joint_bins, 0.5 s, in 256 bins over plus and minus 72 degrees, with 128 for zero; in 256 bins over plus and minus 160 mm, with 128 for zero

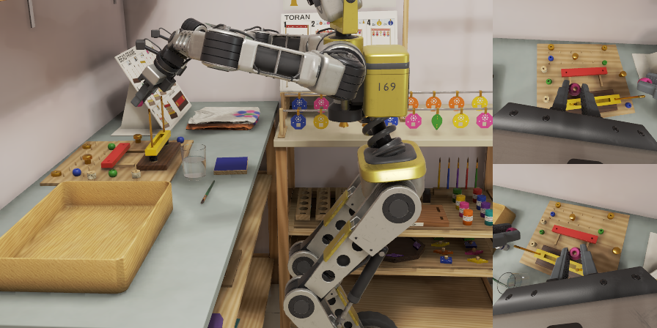R joints 87 38 -73 95 -109 66 26, 590 -100 205, 59 35 -73, 51 -86 1, 21. L joints 109 27 -103 95 -110 60 61, 586 54 203, 65 -17 -74, -26 -97 -1, 22. Torso joints 315. Base. Camera 89 1804 591, 12 -94 -31, -99 -11 -4

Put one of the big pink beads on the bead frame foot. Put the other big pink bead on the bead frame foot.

129 129 127 130 128 128 129 0 128 126 128 128 127 129 131 0 128 128 128 128
